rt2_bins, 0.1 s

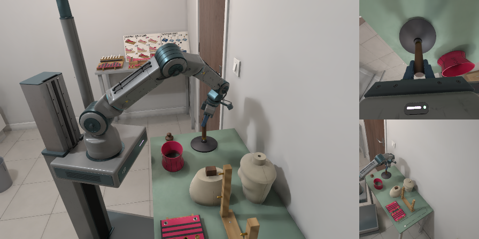R 449 325 940, -34 0 -94, 1 -100 0, 23. Base. Camera 594 -722 1569, -22 84 -50, 97 23 -5

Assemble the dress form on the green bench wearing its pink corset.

0 128 128 126 128 128 128 225 128 128 128
